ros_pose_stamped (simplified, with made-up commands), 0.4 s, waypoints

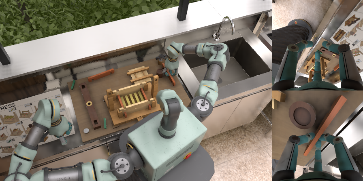R 461 -454 49, 0 0 -100, -27 -96 0, 9, tips 0 -17 146, 8 7 144, -7 7 144. L 330 337 307, -1 0 -100, 71 71 0, 31, tips 0 24 147, 20 -12 147, -20 -12 147. Base. Camera -245 350 1352, 46 -34 -82, -59 -81 0
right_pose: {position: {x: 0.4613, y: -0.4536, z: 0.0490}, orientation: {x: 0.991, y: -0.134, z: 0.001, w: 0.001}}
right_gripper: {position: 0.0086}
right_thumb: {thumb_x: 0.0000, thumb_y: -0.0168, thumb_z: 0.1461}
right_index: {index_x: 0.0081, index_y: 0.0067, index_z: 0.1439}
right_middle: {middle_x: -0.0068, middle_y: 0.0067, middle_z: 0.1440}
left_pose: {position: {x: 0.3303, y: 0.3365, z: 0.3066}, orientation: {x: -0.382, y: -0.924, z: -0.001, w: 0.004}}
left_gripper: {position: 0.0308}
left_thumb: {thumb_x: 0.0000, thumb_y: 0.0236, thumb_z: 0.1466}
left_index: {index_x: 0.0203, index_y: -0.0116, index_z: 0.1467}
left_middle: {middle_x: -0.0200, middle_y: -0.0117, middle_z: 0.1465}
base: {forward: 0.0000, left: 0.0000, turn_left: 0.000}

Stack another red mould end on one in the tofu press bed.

right_pose: {position: {x: 0.4580, y: -0.4396, z: 0.2036}, orientation: {x: 0.991, y: -0.134, z: 0.001, w: 0.001}}
right_gripper: {position: 0.0000}
right_thumb: {thumb_x: 0.0000, thumb_y: -0.0079, thumb_z: 0.1422}
right_index: {index_x: 0.0039, index_y: 0.0024, index_z: 0.1411}
right_middle: {middle_x: -0.0020, middle_y: 0.0012, middle_z: 0.1403}
left_pose: {position: {x: 0.3302, y: 0.3367, z: 0.3066}, orientation: {x: -0.382, y: -0.924, z: -0.001, w: 0.003}}
left_gripper: {position: 0.0311}
left_thumb: {thumb_x: 0.0000, thumb_y: 0.0237, thumb_z: 0.1466}
left_index: {index_x: 0.0201, index_y: -0.0114, index_z: 0.1464}
left_middle: {middle_x: -0.0203, middle_y: -0.0117, middle_z: 0.1466}
